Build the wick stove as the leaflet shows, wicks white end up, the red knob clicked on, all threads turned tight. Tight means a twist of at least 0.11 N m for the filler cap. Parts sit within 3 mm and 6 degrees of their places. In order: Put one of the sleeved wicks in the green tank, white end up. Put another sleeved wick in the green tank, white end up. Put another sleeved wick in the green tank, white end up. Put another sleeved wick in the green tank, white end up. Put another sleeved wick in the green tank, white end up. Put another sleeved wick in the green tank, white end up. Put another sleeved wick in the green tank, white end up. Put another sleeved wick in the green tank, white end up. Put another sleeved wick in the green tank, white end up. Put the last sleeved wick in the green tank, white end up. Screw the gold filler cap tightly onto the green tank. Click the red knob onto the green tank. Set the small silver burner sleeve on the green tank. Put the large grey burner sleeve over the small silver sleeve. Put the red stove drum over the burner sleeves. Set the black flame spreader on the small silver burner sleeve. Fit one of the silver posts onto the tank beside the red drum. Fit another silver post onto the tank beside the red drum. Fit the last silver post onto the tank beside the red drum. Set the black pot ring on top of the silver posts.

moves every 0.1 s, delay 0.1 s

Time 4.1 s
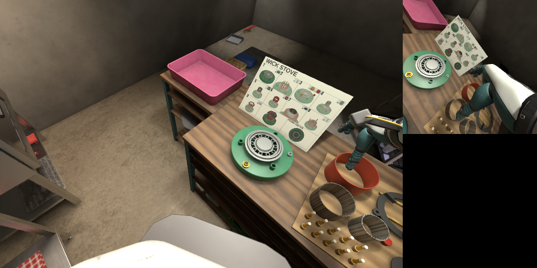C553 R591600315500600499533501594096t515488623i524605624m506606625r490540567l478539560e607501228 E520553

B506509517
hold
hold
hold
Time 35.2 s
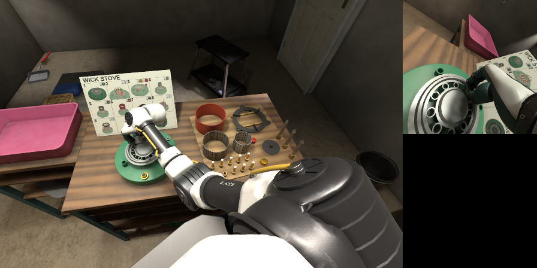C552 R422663368491600505402491518000t514540624i523556626m506550625r490543556l478542551e491614297 E461552

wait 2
Rt503507498i499493497m500499499
Rt501502499i499497499m500499500
Rt500499500i500501500m500501500
Rt500497500i500503500m500503500
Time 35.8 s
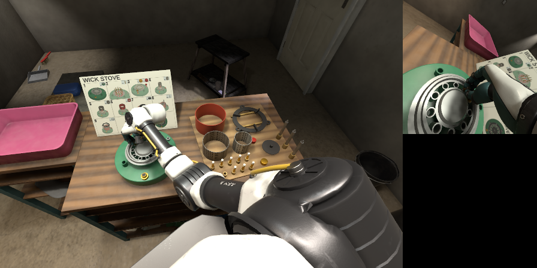C552 R422663368491600505402491518000t514539624i524556626m506550625r490543556l478542551e491615297 E461552

Rt500495500i500505500m500505500
Rt500492500i500507499m500513500r500500503l500499501
R500498498i499506500m500514501r500499504l501498505
Rt501493502i499503500m501511501r500498507l501499504
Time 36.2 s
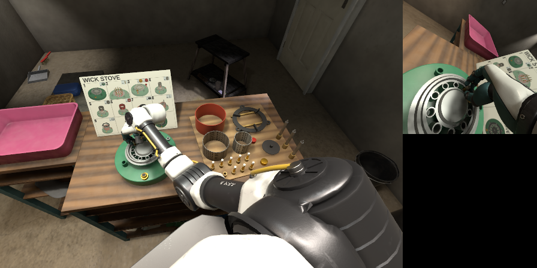C552 R422663368491600505402491518012t514535623i524563625m506560624r490543558l478541552e491615297 E461552

R500498498t501495501i500499500m501502500r500499504l501498504
R500491498t501496501m500498500r500500503l501498503
R501483499500499500500t501494501i500501500m500499500r500500502
R509478498500496500500t500497500r500500502l500500502
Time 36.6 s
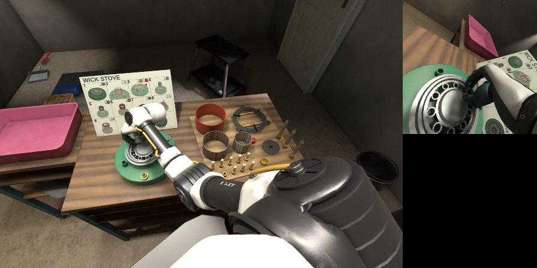C552 R422661368491600504402491518021t515528625i524564625m506564625r490541564l479538557e492615296 E461552

R521479497500492500500t500500499
R539487494499486500500t500502500r500499501
R553495491499481499500r500499501l500501501
R563502488499477499500
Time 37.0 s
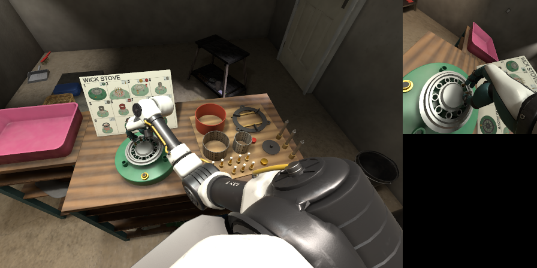C552 R432655367491600503401491505023t515528624i523565625m506565625r490541565l479538559e497617298 E461552

R565506486500476499500
R566508485500475499500
R564510484500475498500
R563510483500476498500
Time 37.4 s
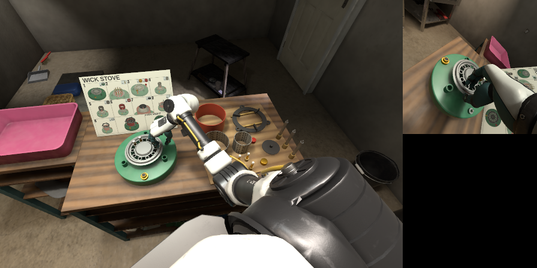C552 R456658362492600501404493474022t515528625i523565625m506565625r490540566l478539559e517621301 E461552

R564510483500477499500
R564509483500478499500
R564509484500479499500
R565508484500479499500
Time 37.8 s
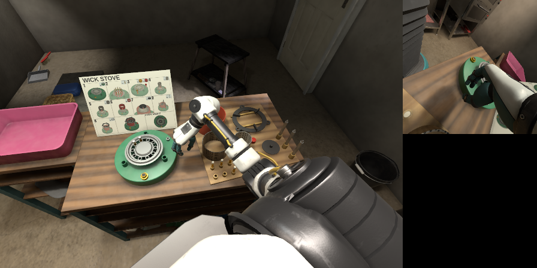C552 R480662355494600500416495447022t515529625i523565625m506565625r490540566l478539559e538619303 E461552

R565506484499479499500
R565504483499479499500
R564502484499480499500
R564501484499480499500
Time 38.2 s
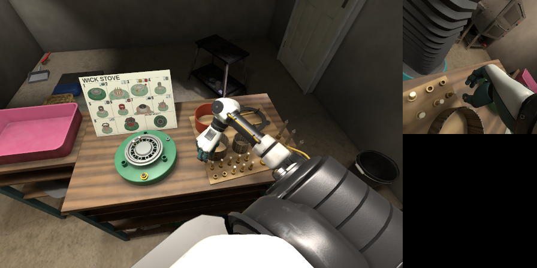C552 R505665349495600498433495426022t515529625i523565625m506565625r490540566l478539559e558613303 E461552

R561500485499480499500
R551502487499483499500
R538505491499487499500
R521511495499492499500
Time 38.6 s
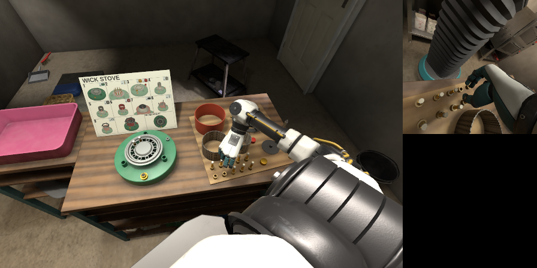C552 R526666344496600497453495412022t515529625i523565625m506565625r490540566l478539559e574602303 E461552

R508515498
R500518499
R498517500
R499511499
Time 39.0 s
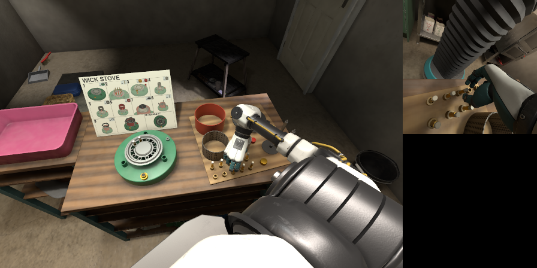C552 R531673344497600495458494410022t515529625i523565625m506565625r490540566l478539559e572605301 E461552

R499504499
hold
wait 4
R499499501
hold
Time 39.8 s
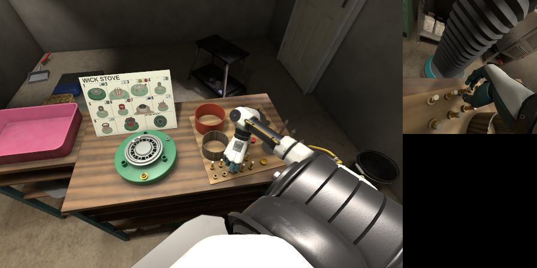C552 R530675343497600496458495410022t515529625i523565625m506565625r490540566l478539559e571606301 E461552

hold
hold
R499497500t500506500i500495500m500495500
R499497501500501499500
R499497501t500506500i500494500m500495500
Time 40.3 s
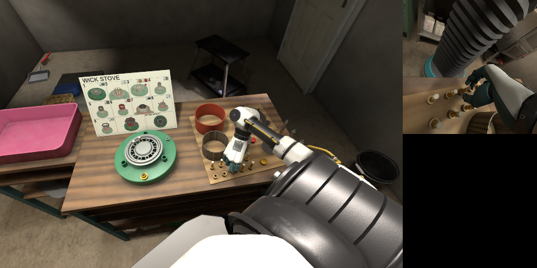C552 R530675344497600496457495410019t515530625i523564626m506564625r490540566l478539559e570606301 E461552

Rt500506500i500494500m500495500
Rt500506500i500494500m500495500
Rt500506500i500494500m500495500
Rt500501500i500494500m500499500
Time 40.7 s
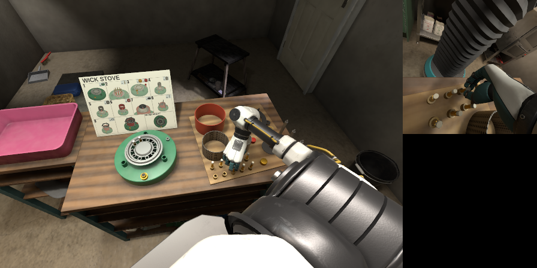C552 R530674344498600495457495410005t515537625i524557626m506557625r490540566l478539559e570606301 E461552

Rt500506498i500498499m500498499
Rt501511496i499497498m500496498r500500498l501500498
Rt501515495i498496497m499494497r500500497
Rt501513495r500500497l501500497
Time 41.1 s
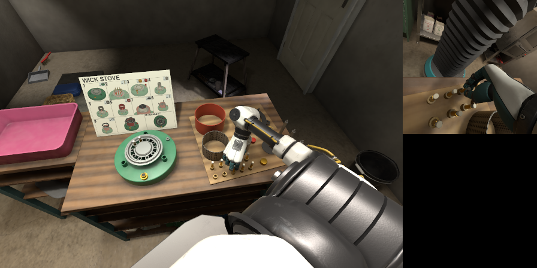C552 R530674344498600496457495410001t515539625i524554626m507556626r490540565l479539559e570606301 E461552

Rt501513496i499494498r500500497
Rt501512496r500500497l501500498
Rr500500497l500500498
hold
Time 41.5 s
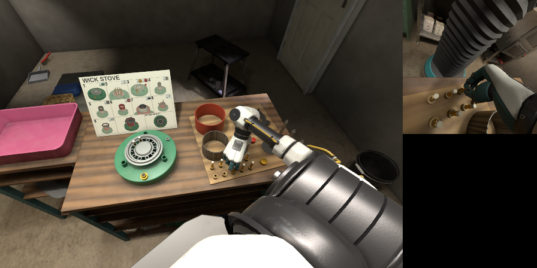C552 R530674344498600495457495410000t516542624i524554626m505556625r490540561l479539556e570606301 E461552

Rr500501497l500500498
hold
R499493499r500501498l500501498
R499483499
